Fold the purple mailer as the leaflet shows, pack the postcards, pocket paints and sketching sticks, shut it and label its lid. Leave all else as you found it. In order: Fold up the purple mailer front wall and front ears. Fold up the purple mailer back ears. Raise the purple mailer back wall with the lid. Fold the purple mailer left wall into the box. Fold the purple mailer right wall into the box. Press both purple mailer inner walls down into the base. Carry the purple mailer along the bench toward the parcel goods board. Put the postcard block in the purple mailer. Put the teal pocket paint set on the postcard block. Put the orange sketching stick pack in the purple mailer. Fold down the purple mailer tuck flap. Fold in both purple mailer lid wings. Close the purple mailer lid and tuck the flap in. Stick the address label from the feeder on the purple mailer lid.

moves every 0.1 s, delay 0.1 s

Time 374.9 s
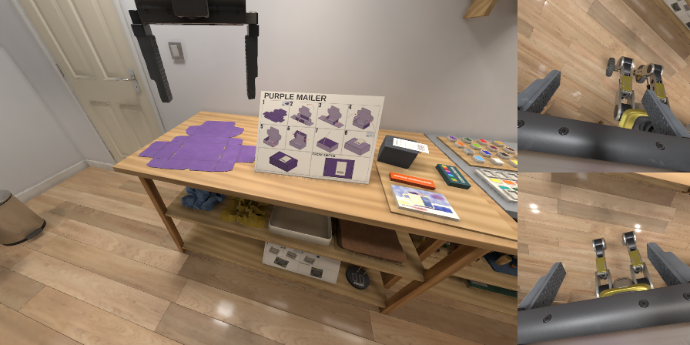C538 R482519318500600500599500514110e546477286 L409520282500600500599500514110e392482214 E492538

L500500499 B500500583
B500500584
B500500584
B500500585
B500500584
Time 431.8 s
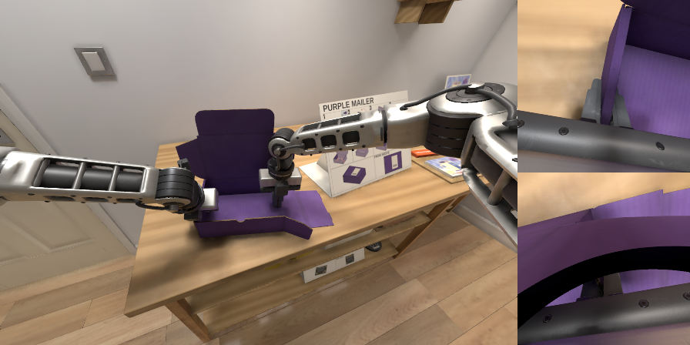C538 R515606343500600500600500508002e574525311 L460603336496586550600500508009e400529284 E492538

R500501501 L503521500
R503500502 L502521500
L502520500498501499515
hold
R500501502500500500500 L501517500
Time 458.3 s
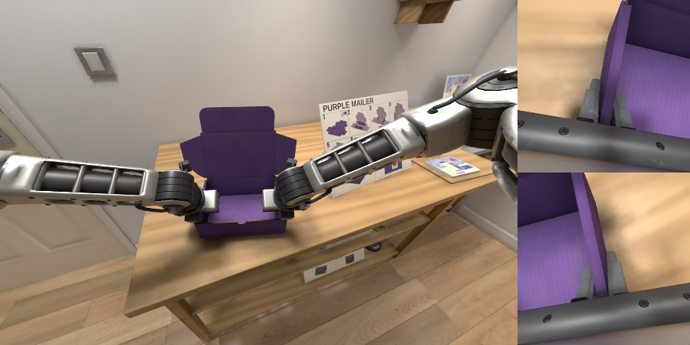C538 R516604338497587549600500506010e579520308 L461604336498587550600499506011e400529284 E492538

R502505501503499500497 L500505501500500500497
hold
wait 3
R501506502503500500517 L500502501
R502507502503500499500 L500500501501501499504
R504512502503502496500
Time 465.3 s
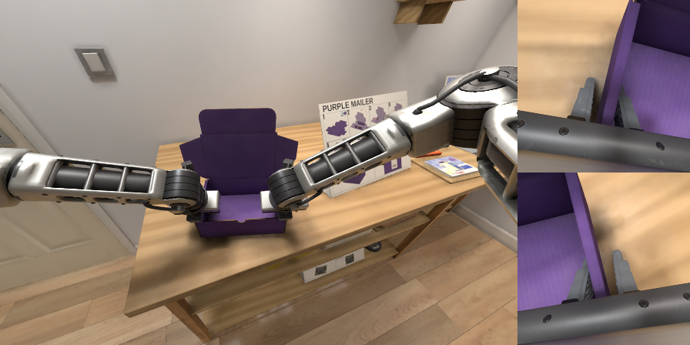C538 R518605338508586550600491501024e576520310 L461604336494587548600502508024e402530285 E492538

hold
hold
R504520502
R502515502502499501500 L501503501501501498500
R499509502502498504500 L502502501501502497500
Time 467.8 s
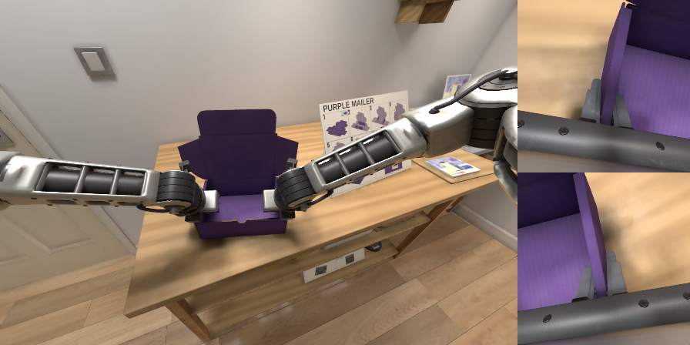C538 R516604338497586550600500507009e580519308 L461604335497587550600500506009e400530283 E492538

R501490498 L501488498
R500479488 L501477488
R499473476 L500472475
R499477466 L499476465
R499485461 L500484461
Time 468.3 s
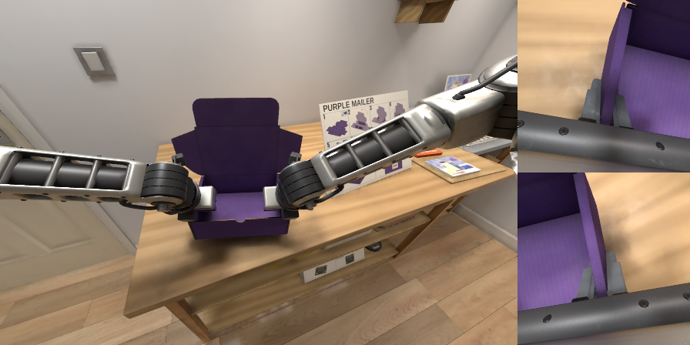C538 R516593326497586551600500507009e582514305 L461593324496586550600501506009e397524280 E492538

R499493465 L500492464e489493490
R499497472 L500497471e493495493
R499500484 L500499484
L500500494
hold
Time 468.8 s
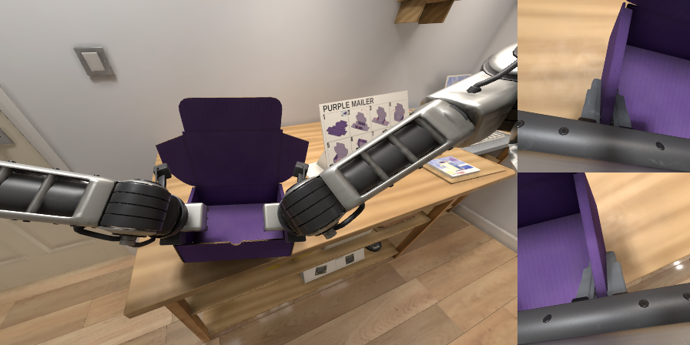C538 R516592316497586551600500506009e579512306 L461591314496586550600501506009e394522277 E492538

hold
B499500498
B498500493
B496500486
B493500478
R501500500 L502499500 B491500470
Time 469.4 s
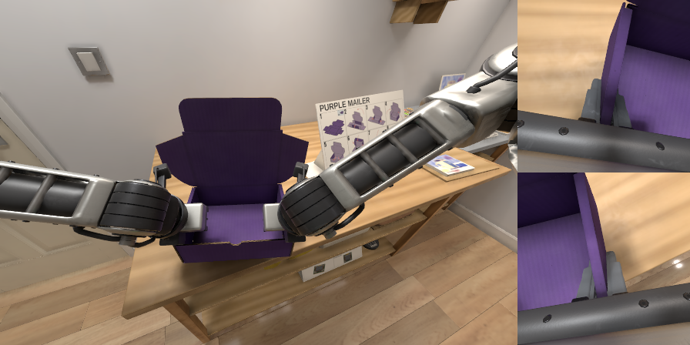C538 R516592316497586551600500506009e581512304 L461591314496586550600501506009e395522278 E492538

B489500463
B487501457
R500501500 B485501450
B483501444
B481501439
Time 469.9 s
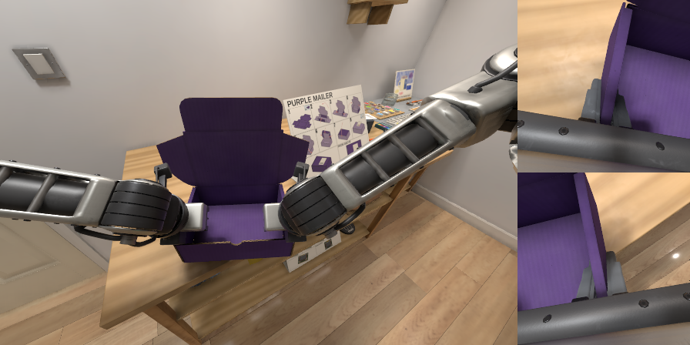C538 R516592316497586551600500506009e582512303 L461591314496586550600501506009e396522279 E492538

R501500500 B480501434
L501499499 B478501429
L501499500500501498500 B477501425
B476502422
B476502419
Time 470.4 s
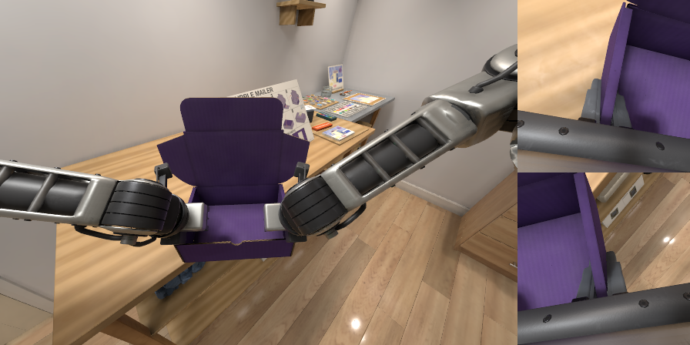C538 R516592316497586551600500506009e583512302 L461591314497586550600500506009e396522279 E492538

B475502417
B475502416
B474502416
B474502416
B475502416
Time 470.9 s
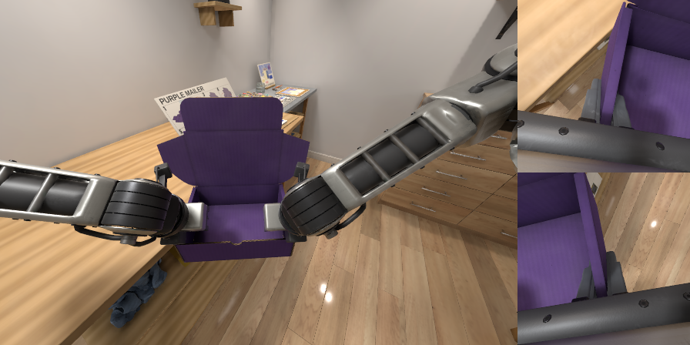C538 R516592316497586551600500506009e583512301 L461591314497587550600500506009e397522279 E492538

B476502418
B476502421
B477502424
B478502427
B479501431
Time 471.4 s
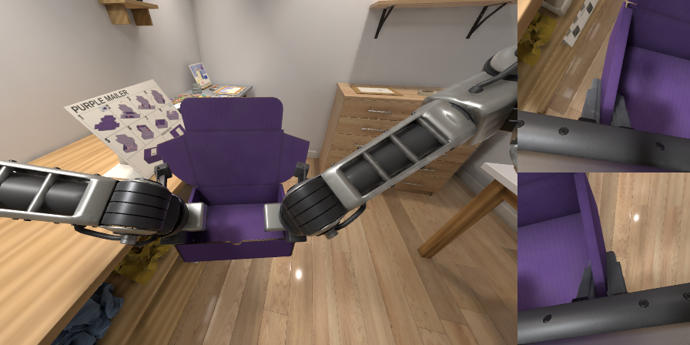C538 R516592316497586551600500506009e582512302 L461591314497586550600500506009e396522279 E492538

B480501435
B482501441
B484501447
L500500499 B486500453
B488500460
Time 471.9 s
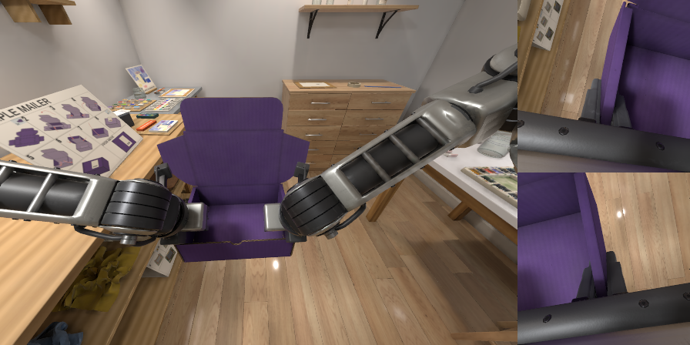C538 R516592316497586551600500506009e581512303 L461591314497586550600500506009e396522278 E492538

B490500467
R499501501 B492501474
B495501482
L500499499 B497500489
R499501501
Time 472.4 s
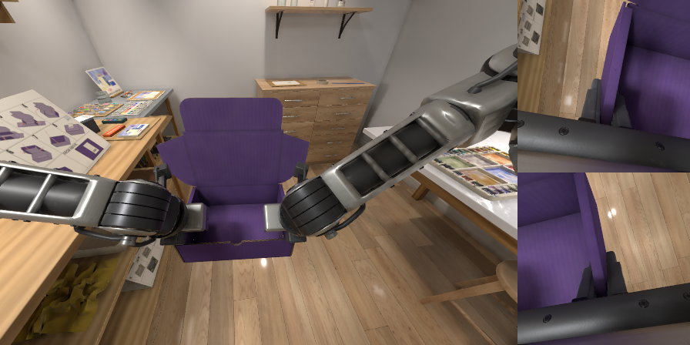C538 R516592316497586551600500507009e580512305 L461591314497586550600500506009e395522278 E492538

L500499499 B503500500
B509500501
B515500500
B520500500
B524500500
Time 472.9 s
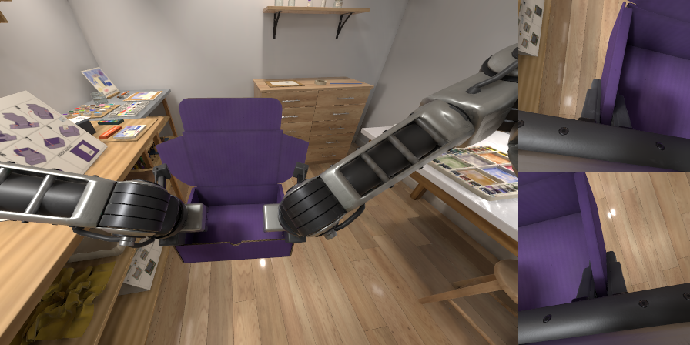C538 R516592316496586551600500507009e579512307 L461591314496586550600500506009e394522278 E492538

B529500500
B535500500
B540500500
B544500500
B548500500
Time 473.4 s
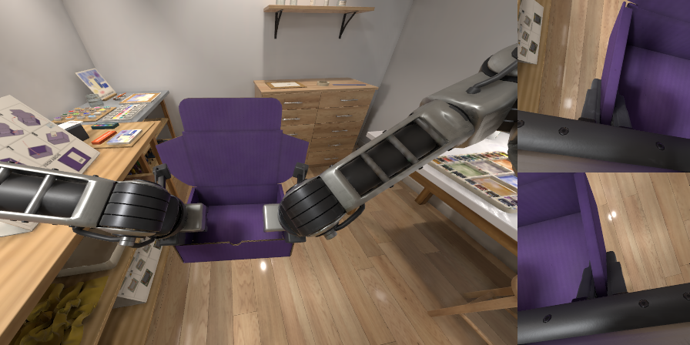C538 R516592316496586551600500507009e580512306 L461591314496586550600500506009e394522277 E492538

L501499500 B553500500
B556500500
B560500500
B563500500
B566500500
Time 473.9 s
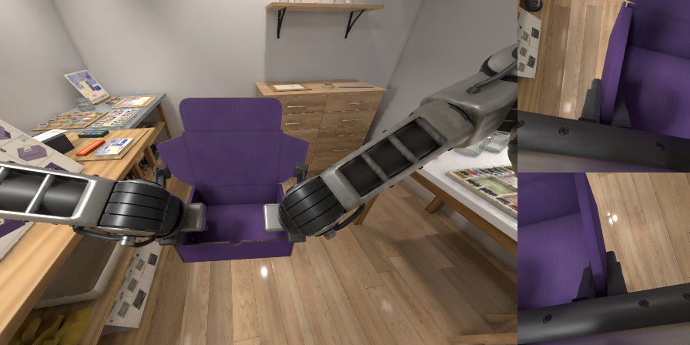C538 R516592316496586551600500507009e579512309 L461591314497586550600501506009e394522281 E492538

B568500500
B570500500
B572500499
B573500499
B574500500
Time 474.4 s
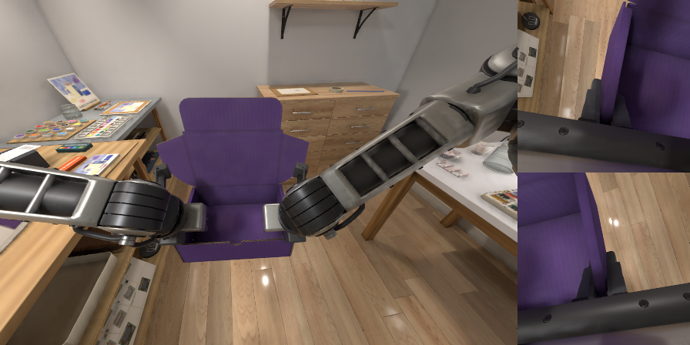C538 R516592316497586551600500507009e579512310 L461591314497586550600501506009e394522281 E492538

B575500501
B575500500
B575500500
B575500500
B574500500
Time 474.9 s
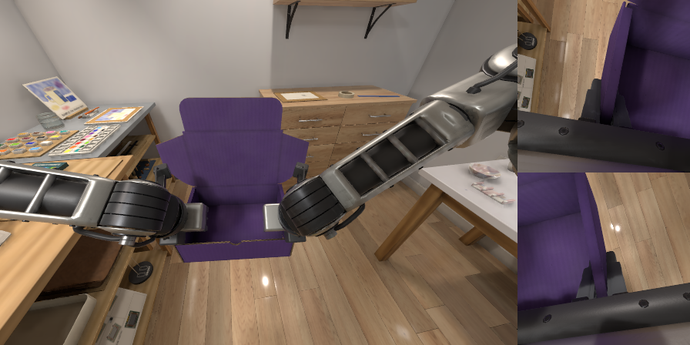C538 R516592316496586551600500507009e579512310 L461591314497586550600501506009e394522281 E492538

B572500500
B570500500
B568500500
B566500500
B563500500
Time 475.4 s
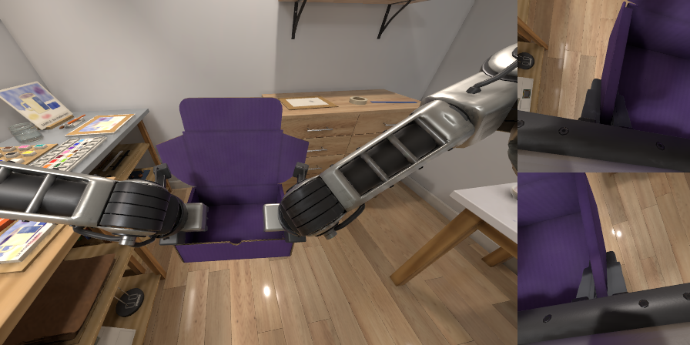C538 R516592316497586551600500507009e579512309 L461591314497586550600501506009e394522281 E492538

B559500500
B556500500
B552500500
B548500500
B544500500
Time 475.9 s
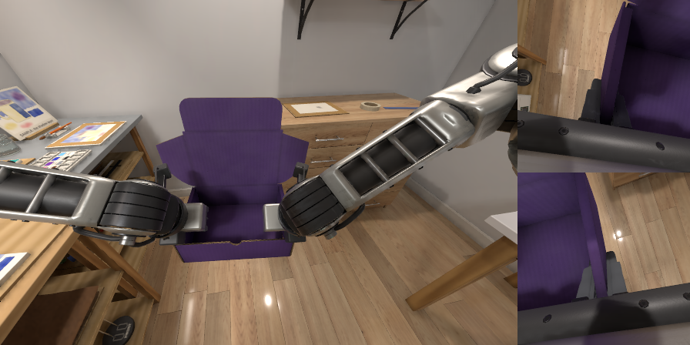C538 R516592316497586551600500507009e580512305 L461591314497586550600501506009e394522277 E492538

B540500500
B535500500
B530500500
B525500500
B519500500
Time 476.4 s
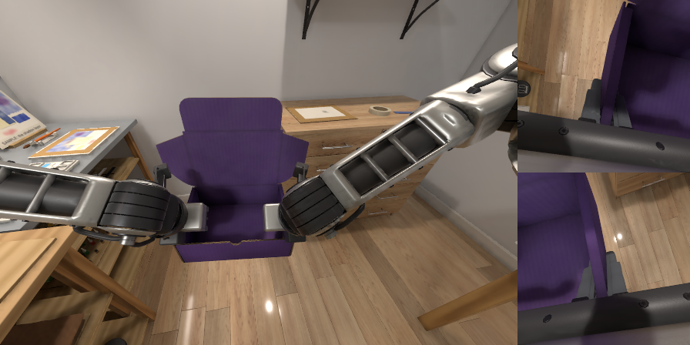C538 R516592316497586551600500507009e579512307 L461591314497586550600501506009e394522278 E492538

B514500500
B509500500
hold
hold
hold
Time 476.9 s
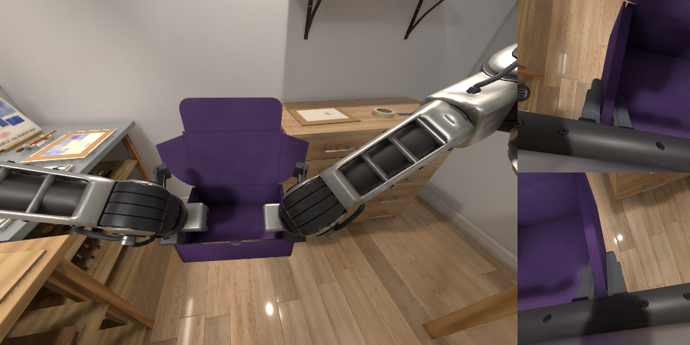C538 R516592316497586551600500507009e580512306 L461591314497586550600501506009e394522277 E492538

R500500500500500500500 L500499500500500500500 B504500500
B514500500
B523500500
B522500500
hold
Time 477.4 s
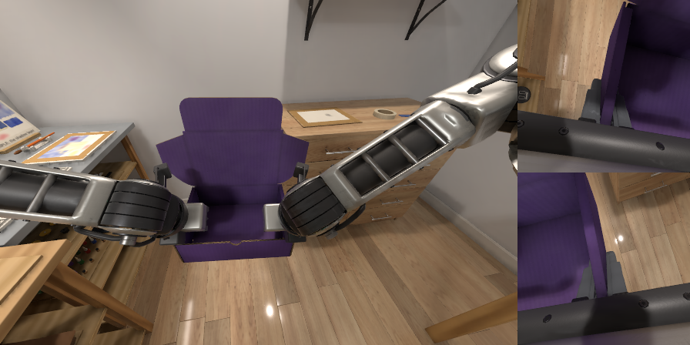C538 R516592316496586551600500507009e580512306 L461591314496586550600501506009e394522278 E492538

B502500504
B500500509
B501500515
B503500521
L500500499 B504500527
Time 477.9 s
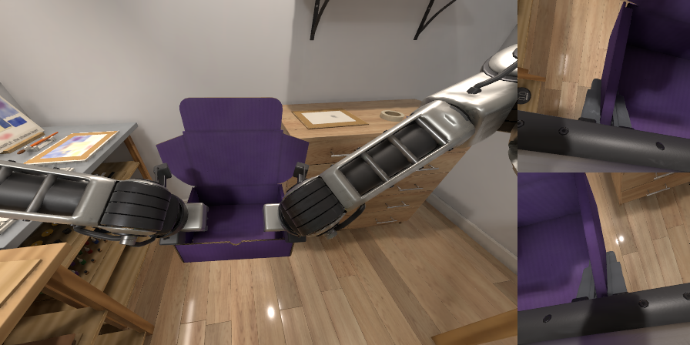C538 R516592316496586551600500507009e579512306 L461591314496587550600501506009e394522276 E492538

B505500533
L500500500500500499500 B505500538
R499500500 B506500543
B507501549
L499499500 B507501554
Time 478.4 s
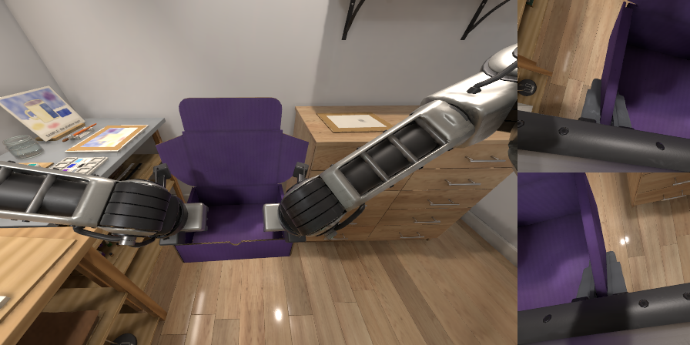C538 R515592316496586551600500507009e577512308 L460591314496586550600501506009e393522275 E492538

B508500558
B508500562
B509500567
B510501570
B510501574
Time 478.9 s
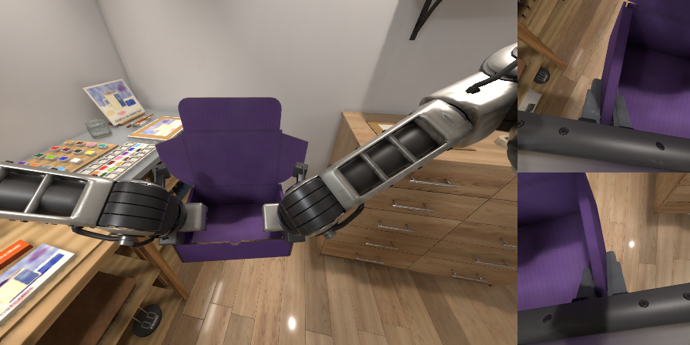C538 R515592316496586551600500507009e577512308 L460591314496586550600501506009e392522275 E492538

B510501577
R500500500 L500500499 B511501579
B511501581
B511501583
B511501585
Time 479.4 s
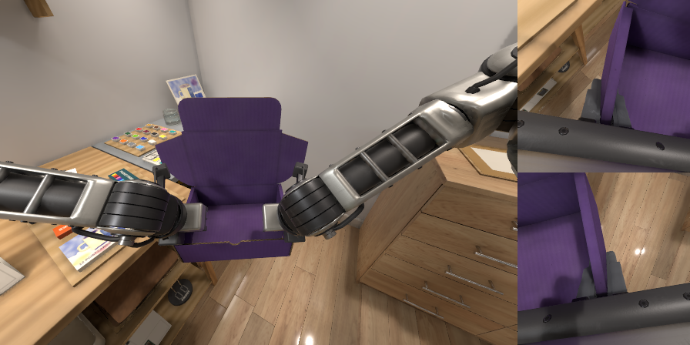C538 R515592316496586551600500507009e576512309 L460591314496586550600501507009e392522274 E492538

R500500500 B512501586
B512501586
B512500586
B511500586
B511501585
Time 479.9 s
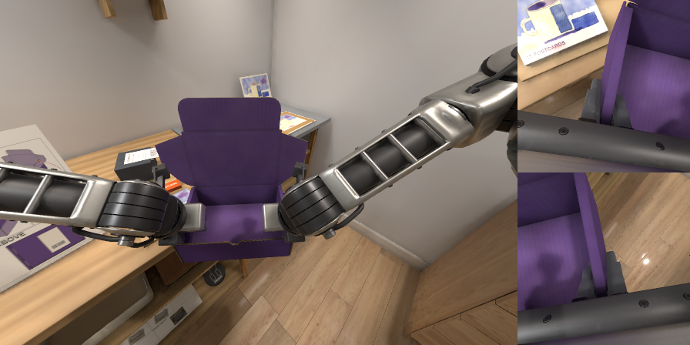C538 R515592316496586551600500507009e576512309 L460591314496586550600501507009e392522274 E492538

B512501584
B512501583
B511501581
B510501578
B510501575
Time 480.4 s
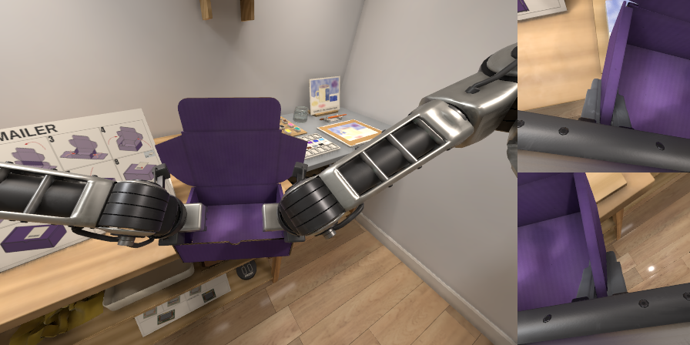C538 R515592316496586551600500507009e579512306 L460591314496586550600501507009e394522277 E492538

B510501572
B510500569
B509500565
B508500561
B507501557
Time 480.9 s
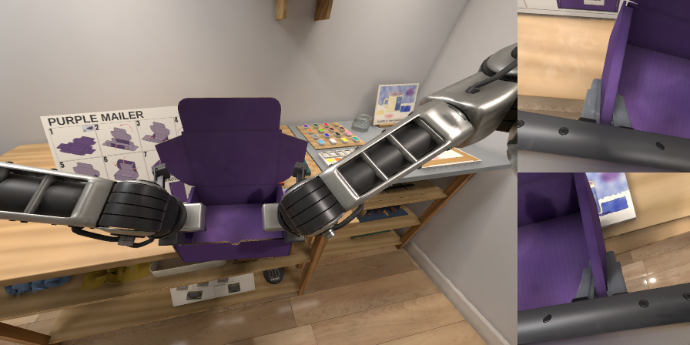C538 R515592316496586551600500507009e577512308 L460591314496586550600501507009e393522275 E492538

B507501552
L501499500 B507500547
R501500500 B506500541
B505500536
B504500530
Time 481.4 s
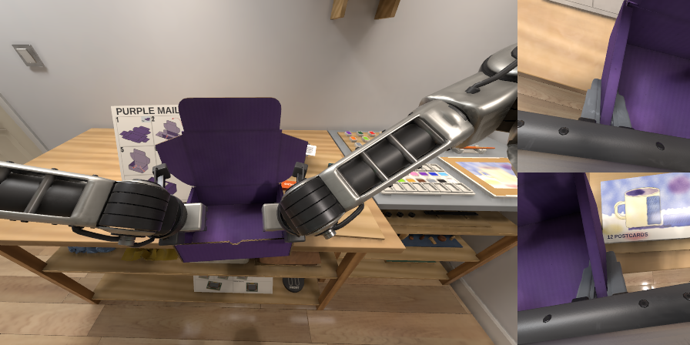C538 R515592316496586551600500507009e578512307 L460591314496586550600501506009e393522276 E492538

B503500525
B502500519
B502500513
R501501500 L501500500 B501500506
hold
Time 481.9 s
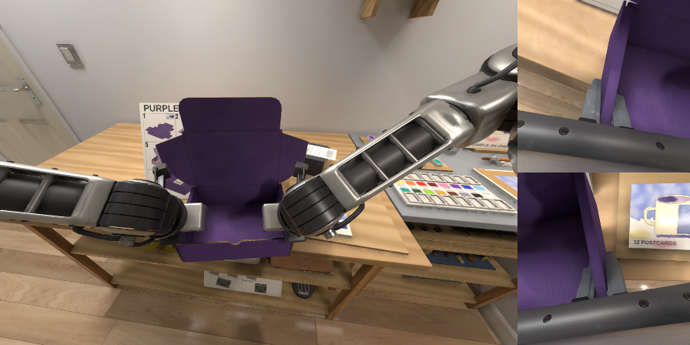C538 R515592316496586551600500507009e580512306 L460591314496586550600501506009e394522277 E492538

hold
hold
R500500500
hold
hold
R495503508500502500500 L495504512500503499500
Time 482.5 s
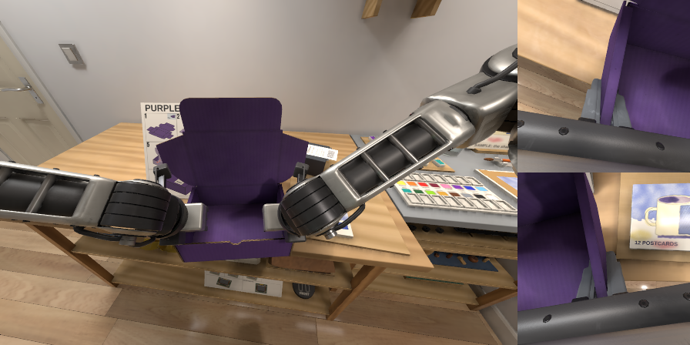C538 R516592316496586551600500507009e580512306 L461591314496586550600501506009e394522277 E492538

R490508516500505500500 L490509524500505499500
R487513518500505500500 L487514529500505500500
R489516517500505500500 L489516526500505500500
R492517512500504500500 L492517519500504500500
R495517508 L495517512
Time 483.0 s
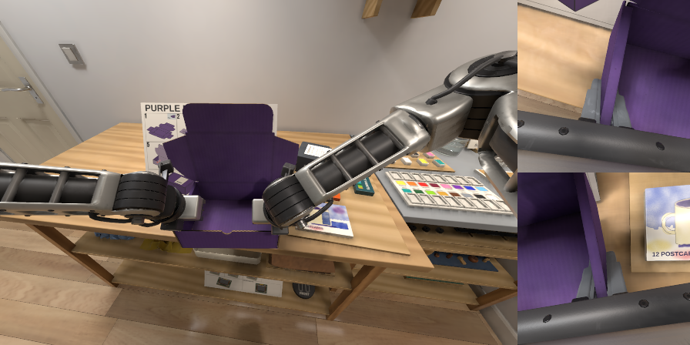C538 R510599324500586551600501498009e572518309 L455599327501587550600500498009e391526275 E492538

R498514504 L498514506501501500500
R499510501 L500510502
R500507499 L500506500
R500504499500500500515 L500505500500500501515
R500502500
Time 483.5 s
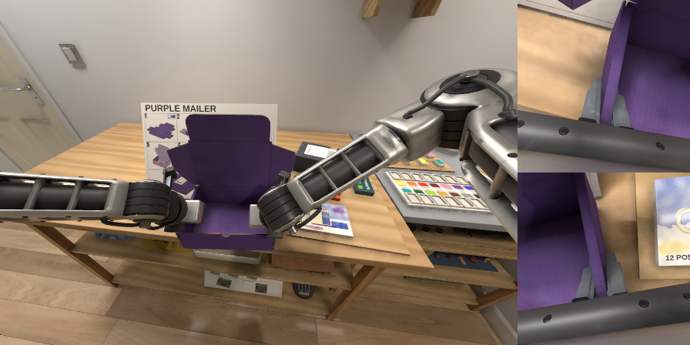C538 R510604325501586551600501497021e571521311 L455604329501586550600501497018e392529276 E492538

L500501500500500500500
hold
R500498500499500500500 L500498500499500500500
R501483500490501499500 L500484500490500500500
R500466500481502500500 L501466501481500500500
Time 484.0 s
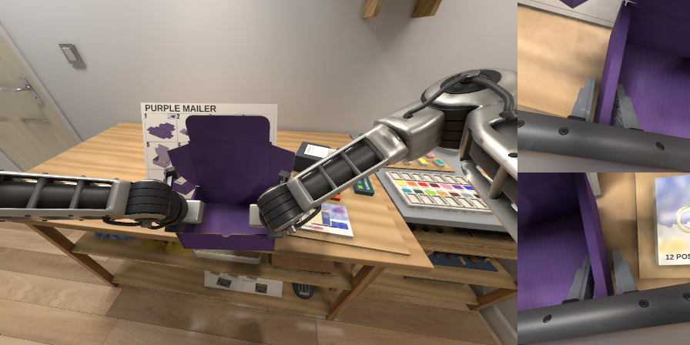C538 R510602325502589545600499497024e572519310 L455602328501589545600501497024e392527276 E492538

R500455500475501501503 L501455501475500501503
R502455499474501501515 L501452500474500500500
R512473495482508502500 L501452499482498498500
R524494491492518503514 L499453498491493497493e504480497
R532505490497531503500 L496453498492483495500e501481494
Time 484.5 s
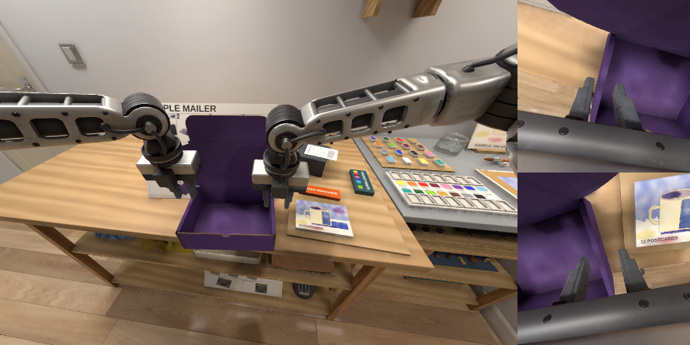C538 R515585323501599513599501483053e583512304 L455577329502599512600498501020e397514277 E492538

R534506492498541503515 L492453499488473491497e500484493
R535506495498547503500 L485454500486467489500
R536504498497548503514e529502483 L477456499486466489497
R536503501497547503500e525502483 L467464497486466489500
R534503505497546503512e524504483 L460474498485466489496
